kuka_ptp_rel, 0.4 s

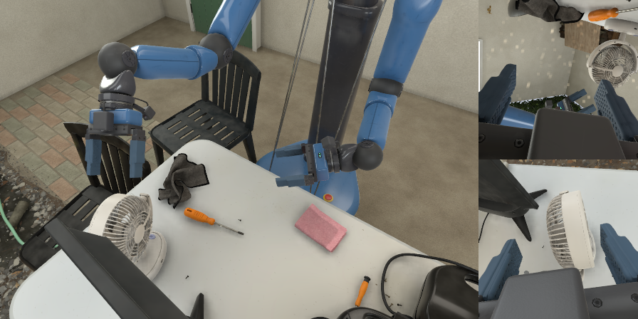R joints -2 49 69 23 -75 -16, 818 -109 301, 64 40 -66, 42 -90 -14, 94. L joints 12 -10 107 74 -70 102, 489 93 128, 54 -81 -22, 83 55 0, 94. Torso joints 616. Camera 951 348 754, -50 -44 -75, -61 79 -6

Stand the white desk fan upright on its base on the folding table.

END
